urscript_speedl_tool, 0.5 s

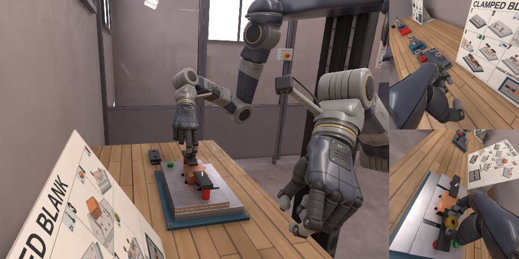R -5 279 759, 1 100 -1, 7 -1 -100, 24, tips 14 27 124, 25 65 126, 6 67 125, -10 40 61, -21 40 55. L 139 226 321, -42 91 4, 9 0 100, 22, tips 17 -21 106, 17 -72 108, 6 -44 74, -10 -41 66, -21 -39 59. Base. Camera 1212, 1 27 96, 100 -3 0

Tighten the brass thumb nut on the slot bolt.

speedl(in_tool([-0.003, 0.001, -0.001, 0.00, -0.01, 0.52]), a=5) # right
rq_move(232) # right
set_thumb([0.000, 0.003, -0.001]) # right
set_index([0.000, -0.002, 0.000]) # right
set_middle([-0.001, -0.002, 0.000]) # right
set_ring([0.000, 0.001, -0.006]) # right
set_little([-0.001, 0.002, -0.005]) # right
speedl(in_tool([0.000, -0.001, 0.000, 0.00, 0.00, 0.00]), a=5) # left
rq_move(197) # left
set_thumb([0.000, 0.000, 0.000]) # left
set_index([0.000, 0.000, 0.000]) # left
set_middle([0.000, 0.000, 0.000]) # left
set_ring([0.000, 0.000, 0.000]) # left
set_little([0.000, 0.000, 0.000]) # left
set_base([0.000, 0.000, 0.000])
